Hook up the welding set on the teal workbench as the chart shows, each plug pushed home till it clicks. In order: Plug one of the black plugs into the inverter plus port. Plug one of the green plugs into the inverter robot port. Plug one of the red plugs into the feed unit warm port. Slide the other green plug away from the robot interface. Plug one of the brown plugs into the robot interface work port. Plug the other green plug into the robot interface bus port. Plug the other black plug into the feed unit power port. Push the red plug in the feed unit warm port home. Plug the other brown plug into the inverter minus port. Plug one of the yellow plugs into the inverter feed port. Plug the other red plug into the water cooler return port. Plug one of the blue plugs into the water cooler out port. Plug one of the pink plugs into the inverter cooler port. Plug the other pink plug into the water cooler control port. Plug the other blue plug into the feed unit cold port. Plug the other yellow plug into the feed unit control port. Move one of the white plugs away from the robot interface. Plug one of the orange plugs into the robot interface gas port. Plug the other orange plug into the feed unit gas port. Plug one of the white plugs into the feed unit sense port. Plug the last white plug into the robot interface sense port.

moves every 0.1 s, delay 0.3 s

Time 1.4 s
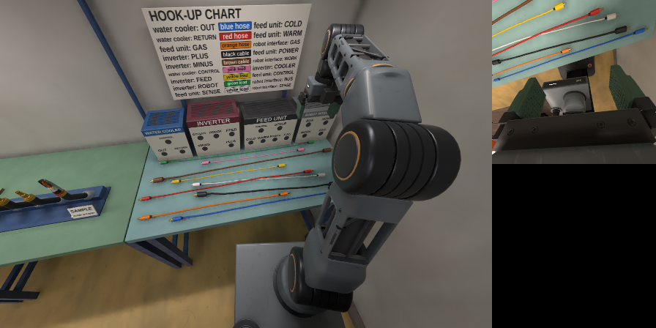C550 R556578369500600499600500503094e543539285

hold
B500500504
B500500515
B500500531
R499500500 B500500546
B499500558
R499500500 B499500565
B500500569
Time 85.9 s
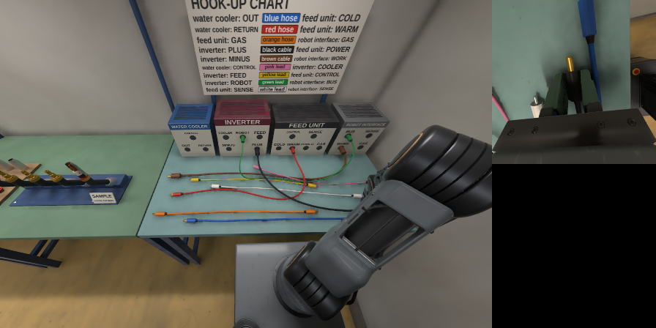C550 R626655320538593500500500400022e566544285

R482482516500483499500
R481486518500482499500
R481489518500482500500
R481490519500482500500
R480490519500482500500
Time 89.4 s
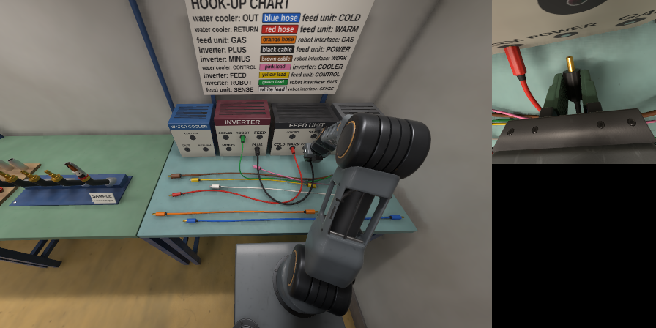C550 R574645383499592538600500502021e552546300

R500501507
R500500508
R500499510
R500499513
R500499514
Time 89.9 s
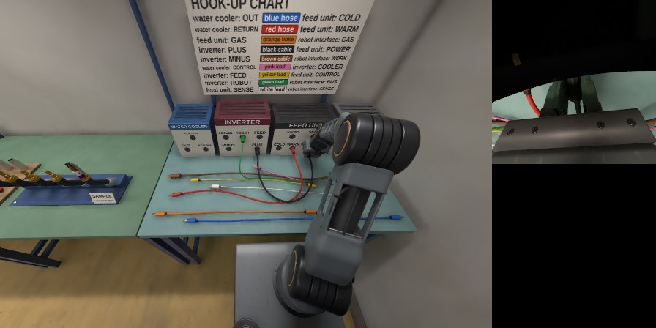C550 R574645388500592538600500501021e553549303

R500498514
R500499513
hold
hold
R500498503
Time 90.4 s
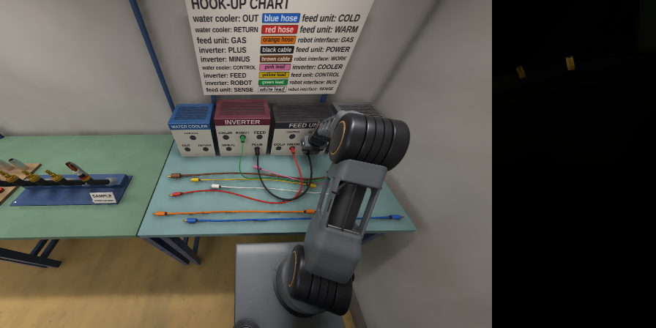C550 R573645393499593538600500502021e553551307

R500499498500500500514
R501499497
hold
R500499498
R500498498
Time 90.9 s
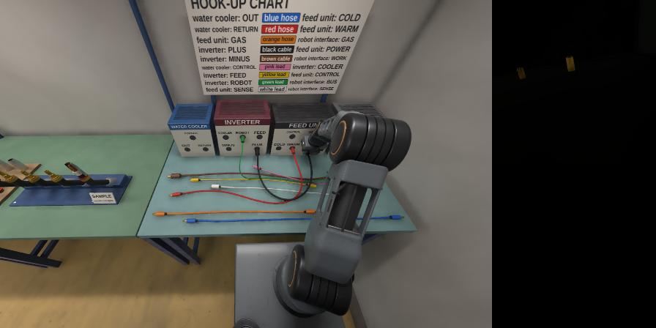C550 R573645392499592538600500502021e553550306

R500488496
R499478491500501500487
R492476477501501500500
R484479464504500500500
R474483463506499500500
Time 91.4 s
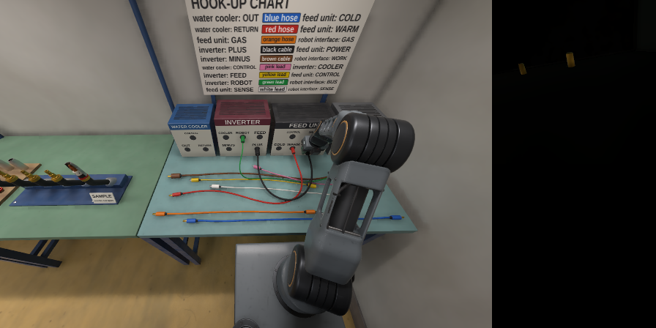C550 R574642391499592538600500502035e553549304

R467488471507499500500
R470500489507500500500
R479512505505500500500
R489521512
R496522511
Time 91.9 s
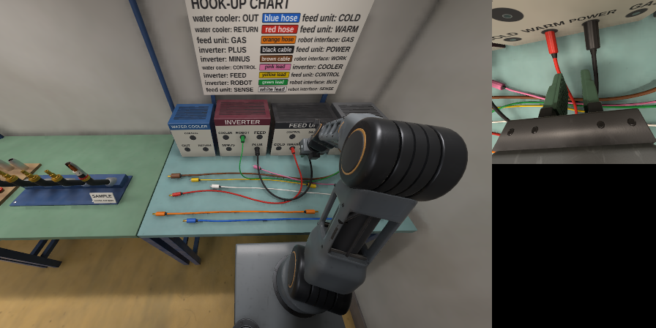C550 R563632375499589546600500502022e546539285

R499520509
R500519508
R500515508
R500511507
R500506504
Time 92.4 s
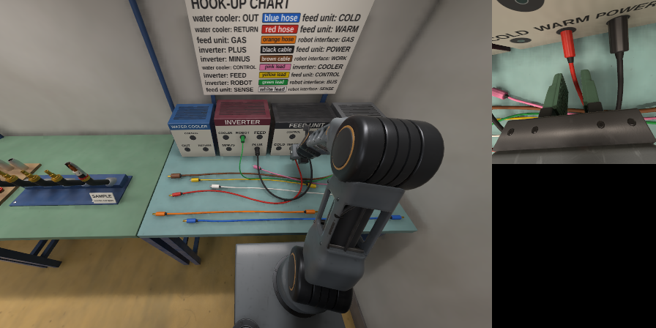C550 R557641380499587550600500502022e545542292

hold
hold
R500499500500500500478
hold
R500500500
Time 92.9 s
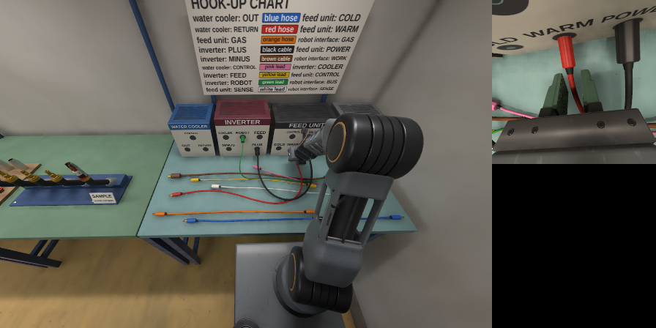C550 R557646382499587550600500502022e546544297

hold
hold
hold
hold
R500500503
R500500506
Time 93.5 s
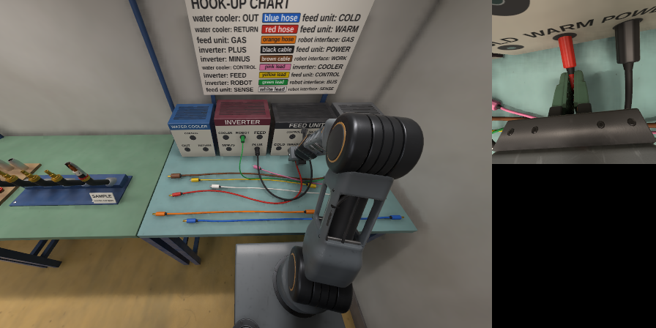C550 R557646382499587550600500502006e546544297

R500500508
R500499511501500500500
R500499513
R500499513
R500498513
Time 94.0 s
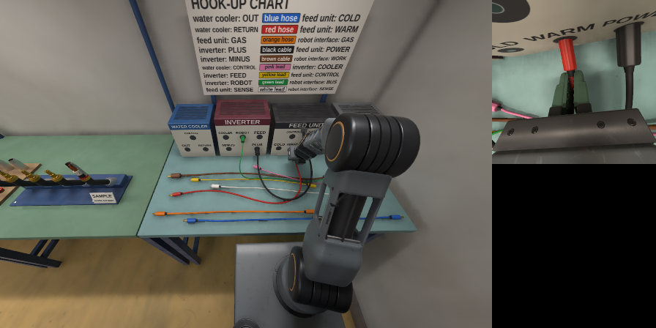C550 R557647384499587549600500502006e546545299

hold
hold
R501499505
R501499499503500500522
R501500499
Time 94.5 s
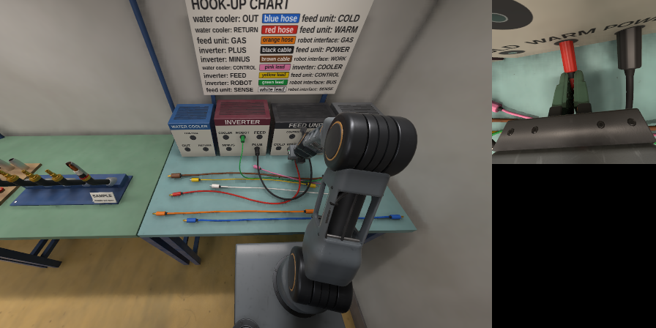C550 R557647385499588548600500502006e546545300

hold
hold
hold
hold
R499497499
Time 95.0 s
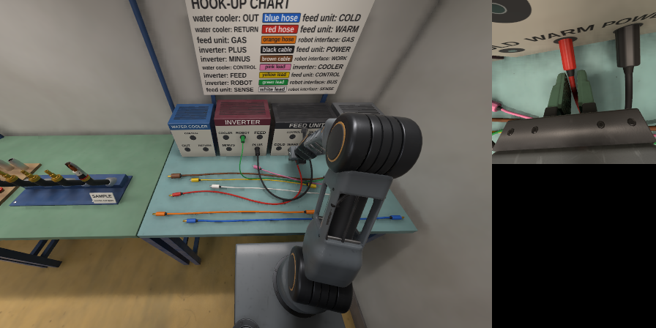C550 R557647383499586550600500502018e546544298

R499488497
R495478494499499500504
R478477493499493500500
R460481494499487500500
R451484494499484500500
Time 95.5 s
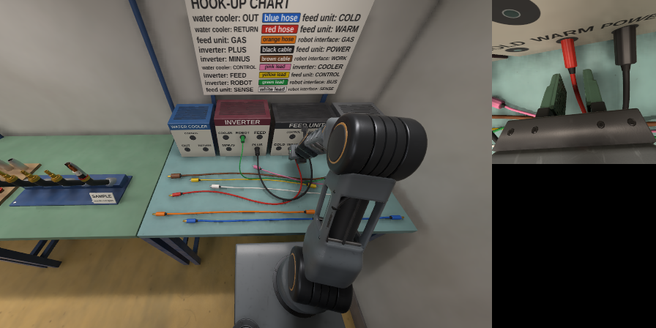C550 R557643382499586550600500502028e546543296

R449486493499483499500
R449487493498483499500
R448487493498482500500
R449487492499482500500
R448487492499483500500
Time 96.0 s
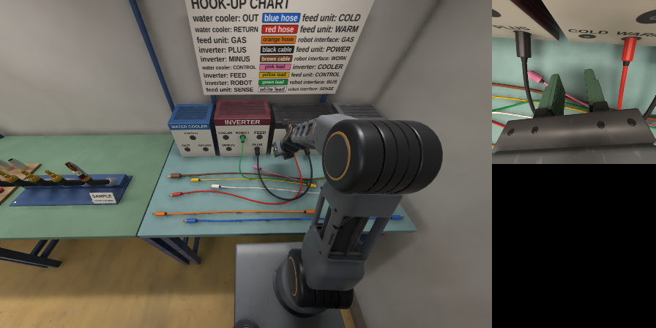C550 R534633379487588547596499528032e540540287

R447488492499483500500
R448489492499482500500
R449490492499482500500
R448493492498482500500
R448501492499482499500
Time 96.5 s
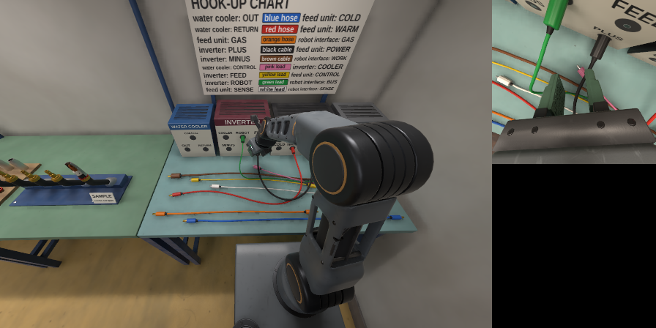C550 R505626374474589538582499557032e535539284

R448508492499483499500
R449513492499483500500
R449515492499483500500
R450516492499483500500
R451517492500483500500
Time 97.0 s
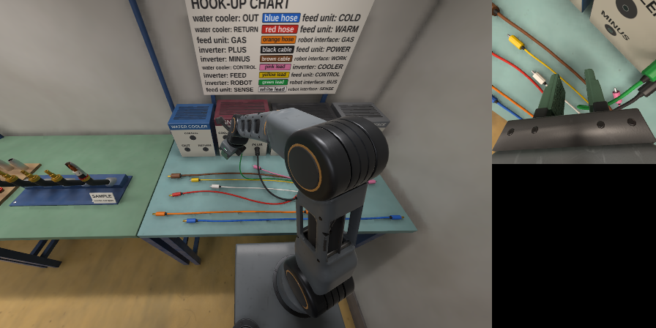C550 R477626370465590526559499581032e528541288

R451518492500483499500
R450518492500483499500
R451518494500483499500
R451517495500483500500
R451517496499484500500
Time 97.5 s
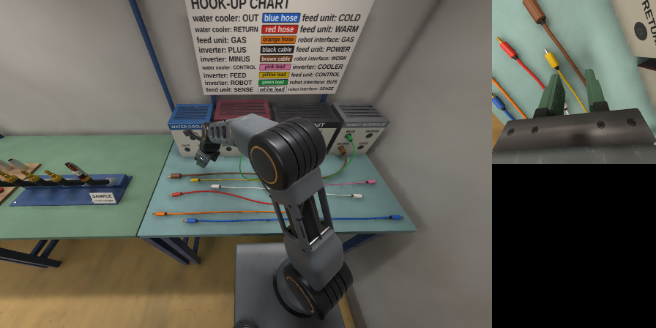C550 R450635365461591513530500595032e515548297

R452517496500484499500
R461514498500487499500
R473510499500491500500
R486506500500495501500
hold
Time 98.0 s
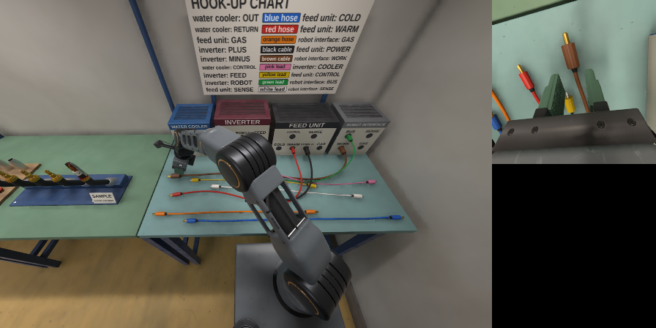C550 R424644362461592500500500600032e499563305

hold
hold
R499508500
R497515500500500499500
R497517500
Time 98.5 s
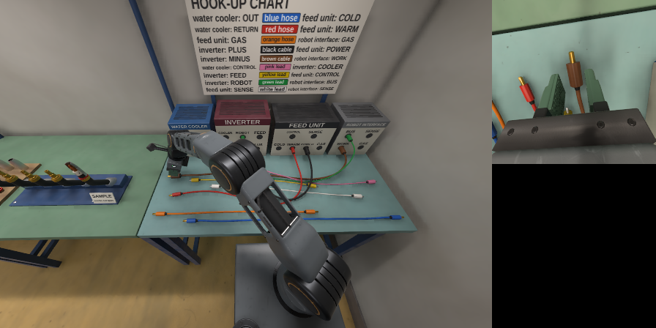C550 R419647362461592497493500600032e494569308

R499514500
R501513500
R500512501
hold
R500501500
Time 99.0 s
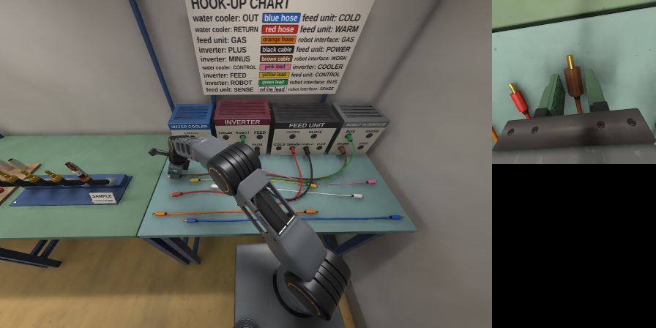C550 R418654362462592497493500600032e492573309

R500502500500500500468
hold
hold
hold
hold
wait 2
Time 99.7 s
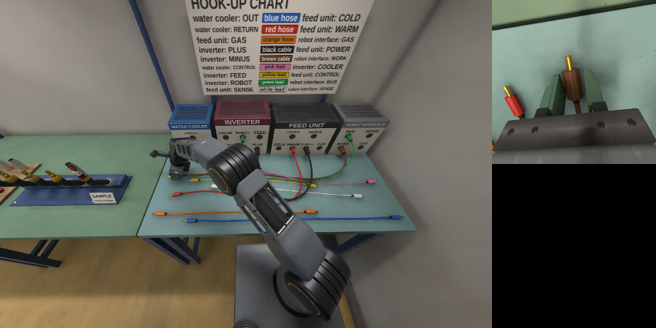C550 R418656362462592497493500600025e491574310

hold
R501495500
R503483498500501500500
R509475496500505500500
R517476494500512500500
R522482494500517500500
R523486493500518500500
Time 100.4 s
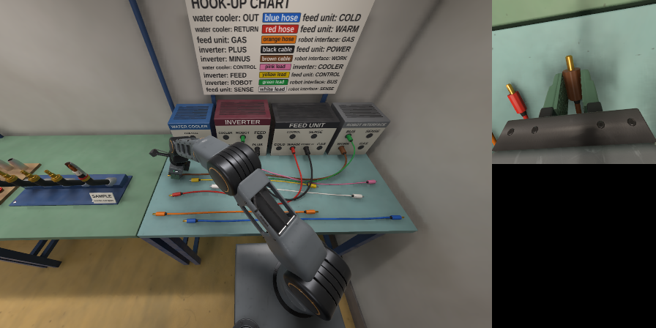C550 R418653362462592497494500600022e493572308

R523489493500518500500
R523490495500519500500
R524490495500519500500
R524491496500518500500
R524493497500519500500
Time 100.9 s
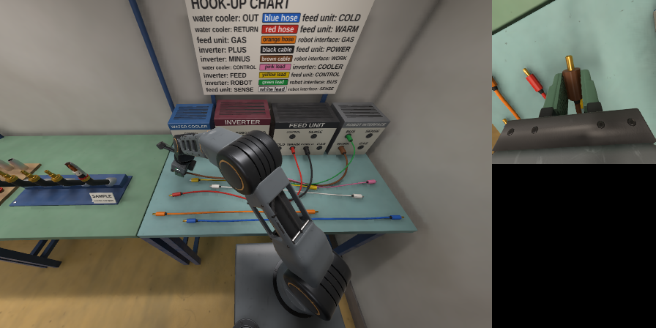C550 R429643359462592509523500597022e501557300

R524494497499519499500
R524495498499519499500
R525497499500518500500
R525498499500518500500
R525498500500519500500
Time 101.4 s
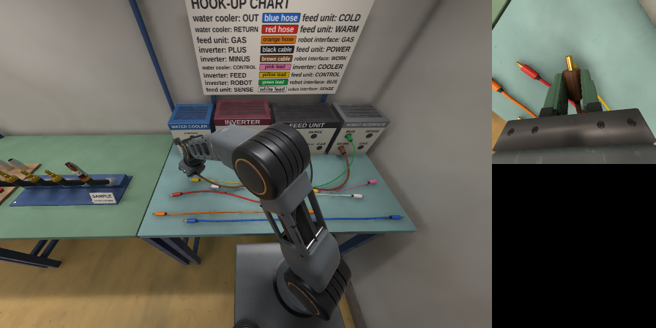C550 R442639356468592522556500583022e509549293

R525499502500519499500
R525500503500519499500
R525501505500519500500
R524502508500518500500
R524503512500518500500
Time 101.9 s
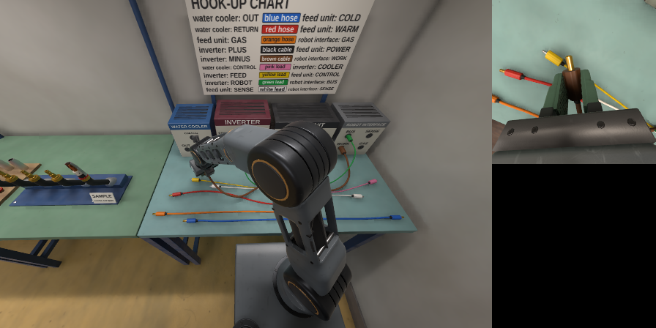C550 R456637356477592532582500558022e515544288

R523503515500519500500
R523506520500519500500
R522509527500518500500
R517513529500515500500
R510514525500509499500
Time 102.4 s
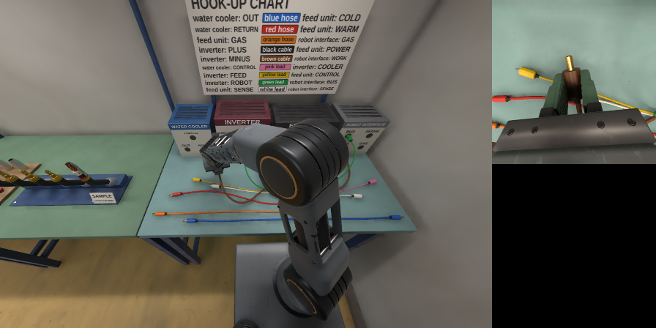C550 R469639362490592538597500525022e518543289

R504511518500504499500
R501505508
hold
hold
hold
